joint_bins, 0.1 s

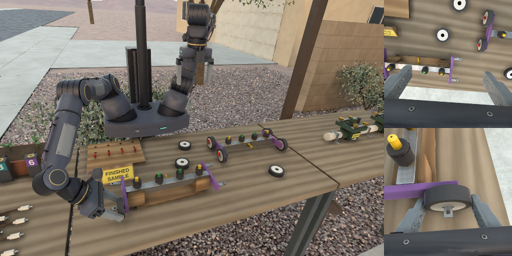R joints 13 70 -14 43 38 79 60, 639 -217 57, 1 70 -71, 100 -1 0, 69. L joints -28 19 1 76 -18 95 29, 430 113 408, 0 0 -100, 0 100 0, 110. Torso joints 593. Base. Camera 1186 -211 641, -81 35 -47, 37 93 6

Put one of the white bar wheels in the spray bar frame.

128 128 128 128 128 128 128 138 128 128 128 128 128 128 128 255 128 128 128 128
